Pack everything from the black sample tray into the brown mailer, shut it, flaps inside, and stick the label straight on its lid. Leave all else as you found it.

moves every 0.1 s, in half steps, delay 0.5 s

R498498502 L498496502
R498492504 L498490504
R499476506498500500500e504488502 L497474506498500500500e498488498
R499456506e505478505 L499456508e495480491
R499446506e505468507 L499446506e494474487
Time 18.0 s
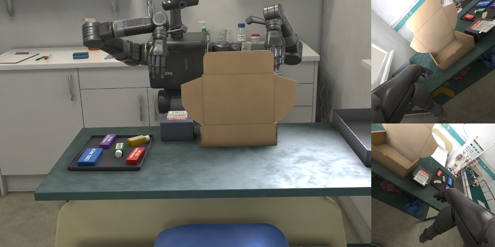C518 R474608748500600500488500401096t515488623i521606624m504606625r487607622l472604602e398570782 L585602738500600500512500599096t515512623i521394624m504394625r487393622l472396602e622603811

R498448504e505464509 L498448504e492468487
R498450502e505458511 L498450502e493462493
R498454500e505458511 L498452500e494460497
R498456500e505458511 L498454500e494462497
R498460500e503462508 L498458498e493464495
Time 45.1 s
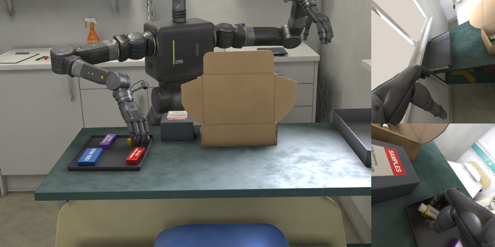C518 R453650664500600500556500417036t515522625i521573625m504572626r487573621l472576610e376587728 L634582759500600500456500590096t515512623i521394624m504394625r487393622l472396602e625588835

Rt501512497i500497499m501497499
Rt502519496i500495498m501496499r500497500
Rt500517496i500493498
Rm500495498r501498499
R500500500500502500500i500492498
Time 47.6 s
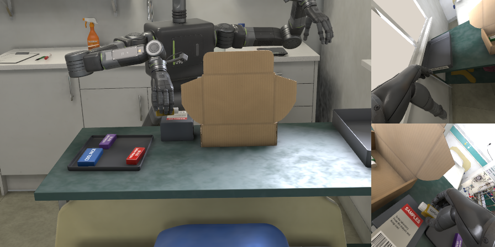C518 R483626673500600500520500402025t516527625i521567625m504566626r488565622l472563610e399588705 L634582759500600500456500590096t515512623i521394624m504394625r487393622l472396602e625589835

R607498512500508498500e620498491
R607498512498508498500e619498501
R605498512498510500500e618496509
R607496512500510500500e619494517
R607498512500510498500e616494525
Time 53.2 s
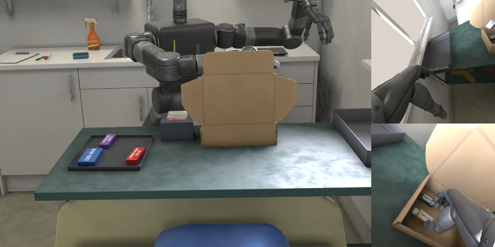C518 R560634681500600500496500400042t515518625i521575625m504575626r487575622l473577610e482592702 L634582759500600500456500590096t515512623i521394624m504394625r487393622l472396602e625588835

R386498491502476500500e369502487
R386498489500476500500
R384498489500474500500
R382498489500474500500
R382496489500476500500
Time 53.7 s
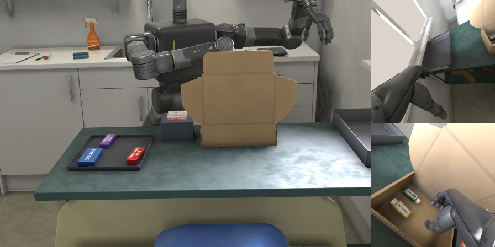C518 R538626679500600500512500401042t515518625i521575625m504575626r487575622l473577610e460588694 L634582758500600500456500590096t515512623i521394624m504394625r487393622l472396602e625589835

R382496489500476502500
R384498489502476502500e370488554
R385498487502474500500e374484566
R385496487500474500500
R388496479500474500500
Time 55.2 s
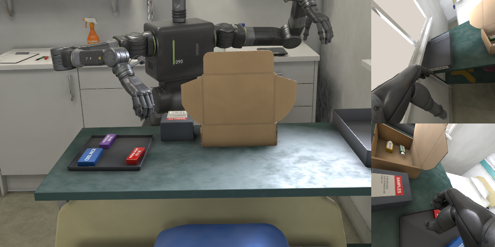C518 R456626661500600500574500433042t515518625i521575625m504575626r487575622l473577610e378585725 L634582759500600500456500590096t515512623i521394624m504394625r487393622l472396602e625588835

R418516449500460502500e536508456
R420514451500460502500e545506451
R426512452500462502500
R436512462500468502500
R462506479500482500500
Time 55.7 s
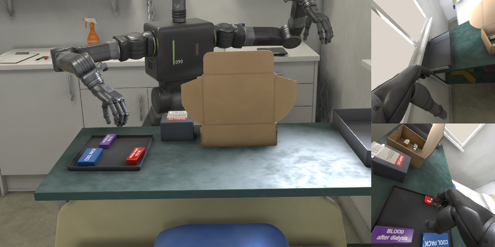C518 R432629646500600500593500463042t515518625i521575625m504575626r487575622l473577610e379586723 L634581759500600500456500590096t515512623i521394624m504394625r487393622l472396602e625588835

hold
hold
R500498502
Rt500501500m500499500
R500514498t500495500i500506500m500505500r500506500l500506500
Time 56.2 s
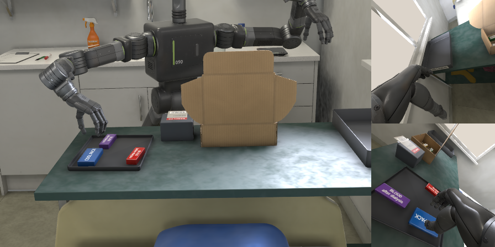C518 R416632637501600501600500490042t515518625i521575625m504575626r487575622l473577610e390587712 L634581758500600500456500590096t515512623i521394624m504394625r487393622l472396602e625589835

R501536496t500489500i500511500m500511500r500511500l500511500
R501550496t500486500i500514500m500514500r500514500l500513499
R501554496
R501548496
R500542498i500501500r500501500
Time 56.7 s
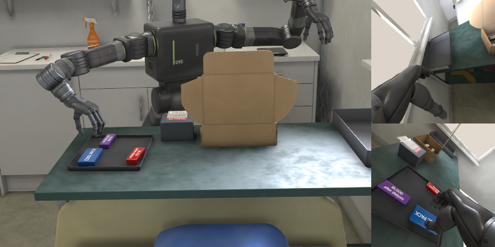C518 R415632636500600500600500491042t515518625i521575625m504575626r487575622l473577610e392588711 L634581759500600500456500590096t515512623i521394624m504394625r487393622l472396602e625589835

R502536500
R500532502
R500522500
hold
hold
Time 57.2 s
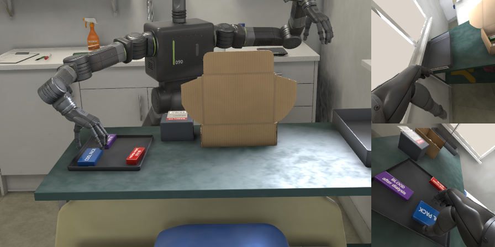C518 R415644635500600500600500491070t515504625i521589626m504589626r487590622l473591609e394592709 L634582759500600500456500590096t515512623i521394624m504394625r487393622l472396602e625589835

hold
Rt500502500i500497500m500496500r500496500l500496501
Rt500503500i500496500m500495500r500495500l500495501
Ri500496500r500495500l500495500
Rt500502500i500496500m500495500r500495500l500496500
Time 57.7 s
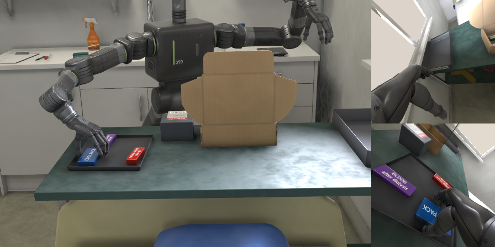C518 R415650635500600500600500491070t515504625i521589626m504590626r487590622l473591609e395594709 L634582759500600500456500590096t515512623i521394624m504394625r487393622l472396602e625589835

Rt500503500i500495500m500495500r500495500l500496500
Rm500494500r500495500l500495500
Ri500495500m500494500r500495500
Rt500503500i500495500m500494500r500495500l500496500
Rt500498500i500495500m500500499r500495500l500496500
Ri500495500r500500499l500496500
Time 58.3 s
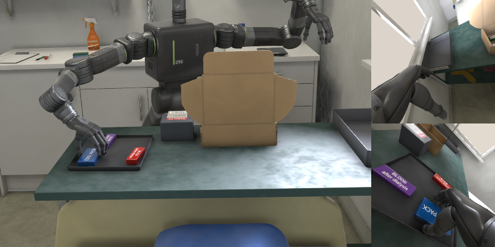C518 R415650635500600500600500491061t515507625i521583626m504583626r487582622l473584609e395594709 L634582759500600500456500590096t515512623i521394624m504394625r487393622l472396602e625589835

Rt500505500i500499500m500498499r500499500l500496500
Rt500512499i500498499m500495499
Rt501518499i500495499m500494500
Rt500515499r500498500
Rt500515499i500491499m501493499r500497499l500498500
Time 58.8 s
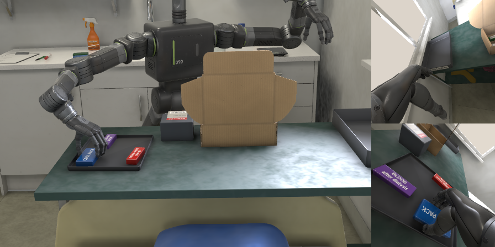C518 R415650635500600500600500491057t515506625i521577626m504578626r487577622l473577609e395594709 L634582759500600500456500590096t515512623i521394624m504394625r487393622l472396602e625589835

hold
hold
Rm500494499
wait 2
R500494502
R500484502
R503468504500502500500
R511444507500506500500
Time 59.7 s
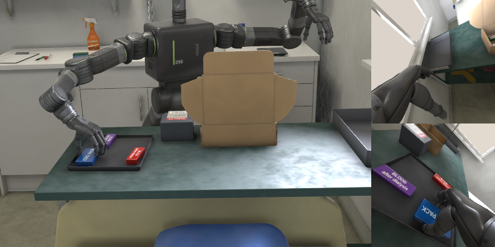C518 R415650635500600500600500491053t516509625i521577625m504577625r487577621l473572609e395594709 L634582759500600500456500590096t515512623i521394624m504394625r487393622l472396602e625589835

R524428517498512500500
R547434530498524500500e442468547
R567450545500532500500
R580458555500538500500
R582458555500538500500
R582458553500538498500t499516498i500493499
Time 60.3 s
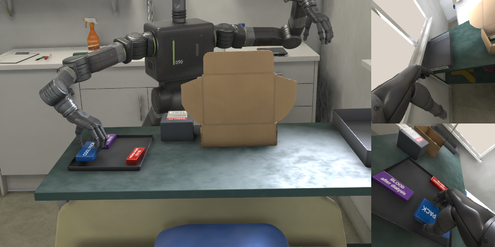C518 R417643636500600500599500488053t516509625i521577625m504577626r487577621l473572609e393593710 L634582758500600500456500590096t515512623i521394624m504394625r487393622l472396602e625589835

R584462553500538498500
R588470556500538498500
R589478558500538498500
R593486560500536498500
R595492563500536498500
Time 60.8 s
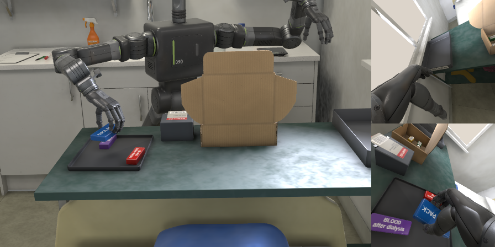C518 R435630648499600500591500458054t516509625i521577625m504577626r487577621l473572609e379586724 L634581759500600500456500590096t515512623i521394624m504394625r487393622l472396602e625588835

R597498563502534498500
R597498559502536500500e536504454
R599498549500536500500
R604496540500536500500
R608500524502534500500
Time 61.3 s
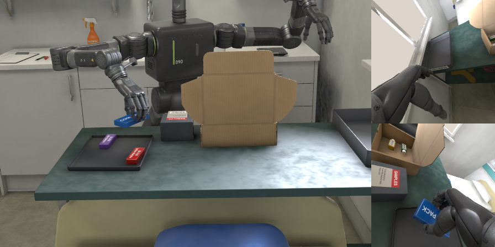C518 R456626660500600499575500434053t516509624i521577625m504577626r487577621l473572609e377585726 L634581759500600500456500590096t515512623i521394624m504394625r487393622l472396602e625588835

R612498510500534500500
R615498503500536500500
R613498502500534500500e637504435
R612498504500534498500e640500449
R612498504500534500500e644498462
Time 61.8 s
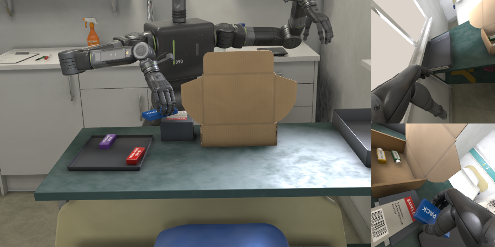C518 R480626673500600500552500415053t515509624i521577625m504577626r487577621l473572609e388587714 L634582759500600500456500590096t515512623i521394624m504394625r487393622l472396602e625588835

R612496504500534500500e646496475
R610498504498534500500
R610496504498534500500
R600496505498530500500
R562496504500520500500t498516499m500493498r501498500
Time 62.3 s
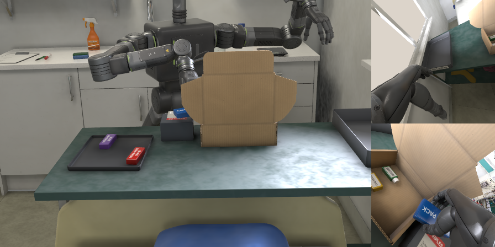C518 R509626673500600500525500403053t515509624i521577625m504577626r487577621l473572609e420589696 L634582759500600500456500590096t515512623i521394624m504394625r487393622l472396602e625589835

R522498503
hold
hold
hold
hold
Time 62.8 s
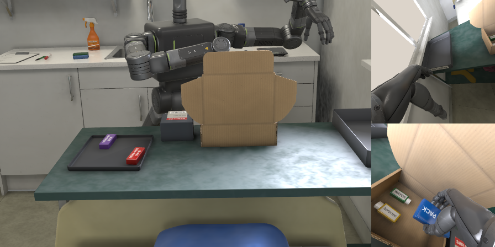C518 R536626674499600500497500400053t515509624i521577625m504577626r487577621l473572609e456588693 L635582759500600500456500590096t515512623i521394624m504394625r487393622l472396602e625589835

R498540500t501516499i499493499
R498582500e496538503
R496606501e495550505
R496594499e497546508
R496572501e499538506
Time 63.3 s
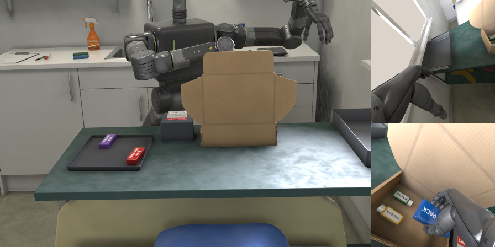C518 R537626674500600500495500400054t514508624i521577625m504577625r488577622l473572609e460588694 L634582759500600500456500590096t515512623i521394624m504394625r487393622l472396602e625589835

R498544502e499522504
R498520502
R498504500
hold
hold
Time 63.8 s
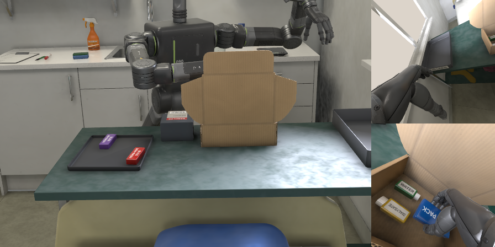C518 R537646674499600500495500400054t515508624i521577625m504576625r488577622l473572609e459597695 L634582759500600500456500590096t515512623i521394624m504394625r487393622l472396602e625588835

R498498502t500512500i500495500m500495499
Rt500504500i500498500m500498500r500499500
Rt500499500i500501500m500501500r500501500l500501500
Rt500499500i500501500m500501500r500502500l500502500
Rt500499500i500502500m500502500r500503500l500503500
Rt500498500i500503500m500503500r500503500l500503500
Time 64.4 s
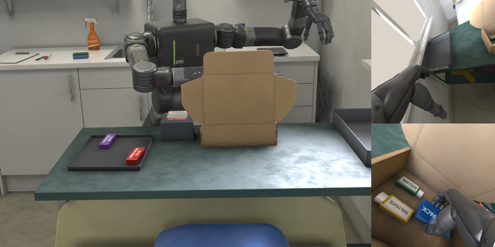C518 R537650674500600500495500400054t515508624i521577625m504576625r488577621l473572609e459600695 L634582759500600500456500590096t515512623i521394624m504394625r487393622l472396602e625588835

Rt500495500i500507500m500507500r500507500l500507500
Ri500509500m500510500r500510500l500514500
Rt500499500l500513499
Rt500502500i500504500l500508499
R498496500l500503499
R498480502
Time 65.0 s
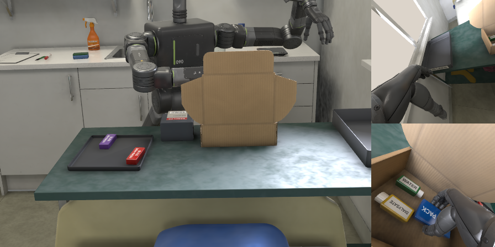C518 R537650674500600500495500400060t515505624i521580625m503580625r488580621l473576609e459600695 L634582759500600500456500590096t515512623i521394624m504394625r487393622l472396602e625588835

R498460502m501500500
R498430502
R494408499
R482402500500496500500e487450490
R464416499500492500500e465454489
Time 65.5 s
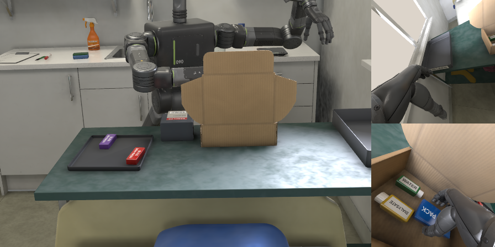C518 R537650674500600500495500400070t515504624i521588626m503589625r488589622l472590609e459600695 L634582759500600500456500590096t515512623i521394624m504394625r487393622l472396602e625588835

R432446499500482500500e425472488
R404474498500474500500e386490491
R383492497500468500500e359500500
R381496499500466500500e357502512
R381498499500466500500e356500526
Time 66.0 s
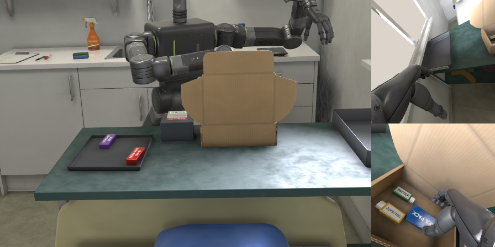C518 R536631674500600500497500400070t515504624i521588626m504589625r488589621l472591609e458592694 L634582759500600500456500590096t515512623i521394624m504394625r487393622l472396602e625589835

R381498499502468500500e354498540
R381494499502468500500
R383496497500468500500
R386498493500466500500
R393498482500466500500
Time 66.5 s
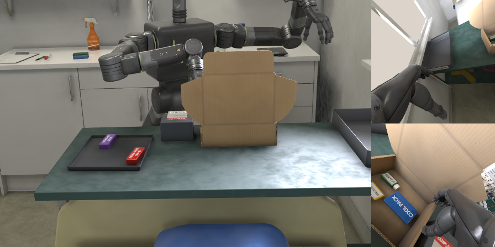C518 R511626673500600499521500402070t515504624i521588626m504589625r488589621l472591609e431589693 L634582759500600500456500590096t515512623i521394624m504394625r487393622l472396602e625588835

R412498462502464500500
R433498441502462500500
R447498423500460500500
R452500415498458500500
R452500415498458500500
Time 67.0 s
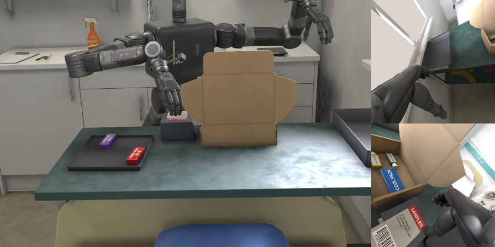C518 R482626673500600500548500412070t515504624i521588626m504589625r488589621l472591609e396588708 L634582759500600500456500590096t515512623i521394624m504394625r487393622l472396602e625588835

R454498415500458500500
R454498415500460500500
R454500417498460500500e541504463
R456506420498460502500e550502460
R461514428498458502500
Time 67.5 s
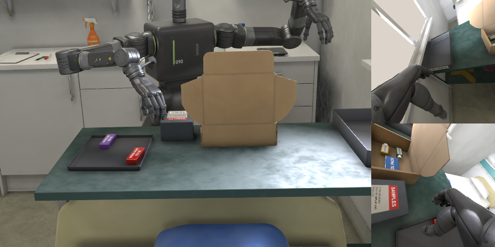C518 R467626656500600500574500433070t515504624i521588626m504589625r488589621l472591609e385587717 L634582759500600500456500590096t515512623i521394624m504394625r487393622l472396602e625588835

R474548452498460502500
R485572476498464500500
R493560493500478500500
R496524499
R498500502
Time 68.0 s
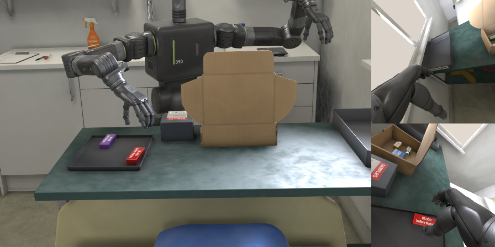C518 R456627636500600501592500462070t515504624i521588626m504589625r488589621l472591609e393588710 L634581759500600500456500590096t515512623i521394624m504394625r487393622l472396602e625588835

hold
hold
R500520502t500505500i500495500m500494500r500494500l500494501
R498542504t500511500i500490500m500489500r500489500l500489501
R498552504t500512500i500489500m500489500r499489500l500490500
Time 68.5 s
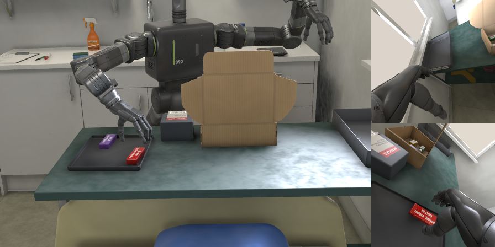C518 R453638631501600501598500481070t515504624i521588626m504589625r488589621l472591609e402593704 L634582758500600500456500590096t515512623i521394624m504394625r487393622l472396602e625588835

R498542502498502500500t500504500i500499500m500499500r499495500l500496499
R496526501i500499500m500498500r500499500l500505499
R490510503i500499500r500499500l500500499
R487498504t500505499i500494499m500496499l500498500
R487500504t500502500i500498500m500498500l500499500
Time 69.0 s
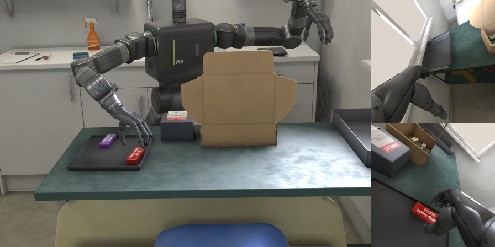C518 R453643631500600501598500481056t515511625i521581626m504581626r488582622l473582611e402594704 L634582759500600500456500590096t515512623i521394624m504394625r487393622l472396602e625588835

R490506503t500503500i500498500l500499500
R494512501i500501500
R498510502
hold
hold
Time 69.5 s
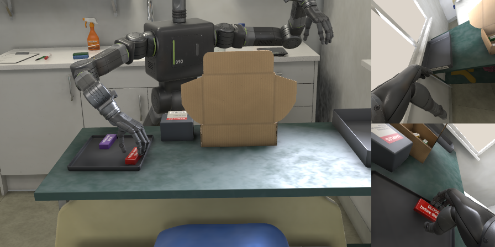C518 R451648632500600500598500480047t516515624i521576625m504577625r487578622l472580609e401597705 L634582759500600500456500590096t515512623i521394624m504394625r487393622l472396602e625588835

hold
Rt499505500i500496500m500495500r500495500l500495500
hold
Rt500505500i500496500m500494500r500495500l500495500
Rt500504500i500496500m500494500r500495500l500495500
Rt500504500i500496500m500494500r500495500l500495500
Rt500499500i500496500m500499499r500495500l500495500
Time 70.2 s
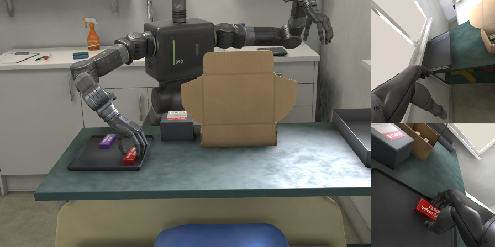C518 R450650632500600500598500480046t516516624i521577625m504576626r487578622l473579609e401597706 L634582759500600500456500590096t515512623i521394624m504394625r487393622l472396602e625588835

Ri500496500r500495500l500495500
Ri500496500r500499500l500495500
Rt500508499i500499500m500497500r500499500l500497500
Rt501515497i500498499m500496499r500499500
Rt501519496i500496498m500495499r500497499
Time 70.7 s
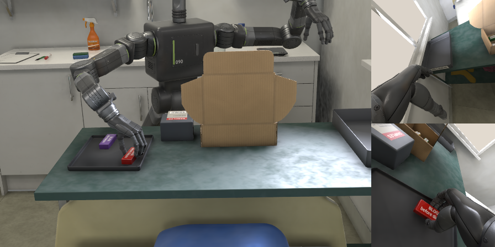C518 R450650632500600500598500480034t515521625i521571625m504569626r487570622l472571609e401597706 L634582759500600500456500590096t515512623i521394624m504394625r487393622l472396602e625588835

Rt501516497i500494499
Rt500515497i500492499m500494499r501496499
Rt499514497r501497499
Ri500492498
hold
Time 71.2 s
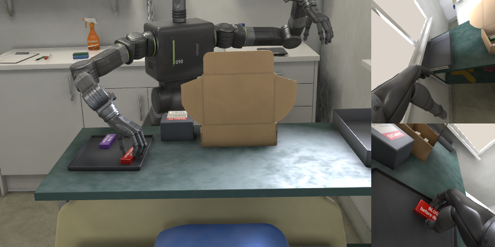C518 R450650632500600500598500480033t515521625i521569625m504568625r487568622l472565609e401597706 L634582759500600500456500590096t515512623i521394624m504394625r487393622l472396602e625588835

R500492502
R500480502
R500454502500502500500
R500422502500504500500e490466501
R501402504500512500500
R505398511500520500500
R515420528500530500500
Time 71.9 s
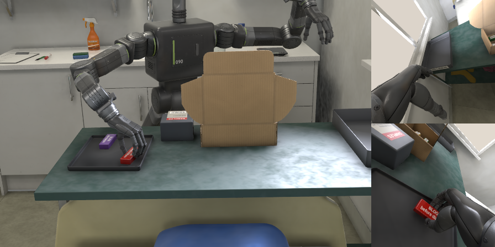C518 R450650632500600500598500480031t516522624i521569625m504568626r488567622l472565609e401597706 L634582759500600500456500590096t515512623i521394624m504394625r487393622l472396602e625588835

R530450550500536500500t498515497m500495498
R541478570500540500500
R548492581500540498500
R550498585500540498500
R552498583502540498500
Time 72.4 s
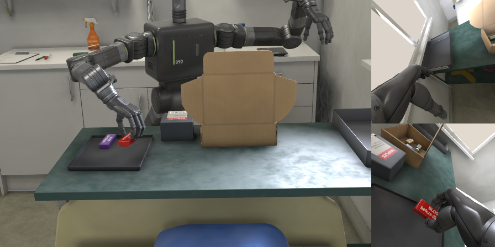C518 R451632633500600500596500473031t516522624i521569625m504568626r488567622l472565609e397590707 L634582759500600500456500590096t515512623i521394624m504394625r487393622l472396602e625588835

R552498583502540498500
R552498583502540500500
R552498579502540500500e509494491
R559498574502540500500e521496477
R571498560500540498500
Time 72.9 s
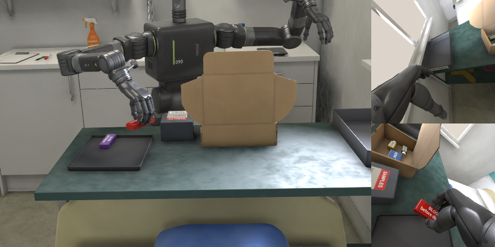C518 R460626648500600499582500443031t516522625i521569625m504568625r488567622l472565609e386587716 L634582759500600500456500590096t515512623i521394624m504394625r487393622l472396602e625588835

R586500537500538500500
R603498517500536500500
R614498507502534500500
R615498503500534498500
R614498505500534500500e644500446
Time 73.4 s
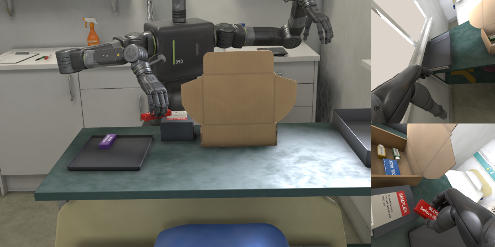C518 R475626670500600500556500417031t515522625i521569625m504568625r488567622l472565609e389586713 L634582759500600500456500590096t515512623i521394624m504394625r487393622l472396602e625589835

R614498505500536500500e649496459
R616496505500534500500e651494473
R614500505500534500500e647498487
R614498505498534500500e649496501
R588498505498528500500
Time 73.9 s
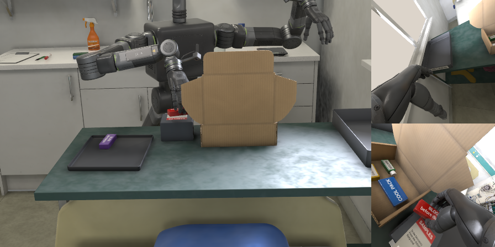C518 R499626673500600500531500405031t515522625i521569625m504568625r488567622l472565609e412589699 L634582759500600500456500590096t515512623i521394624m504394625r487393622l472396602e625589835

R546496504
hold
hold
hold
Rt498515496i500494498m501494498r500498500
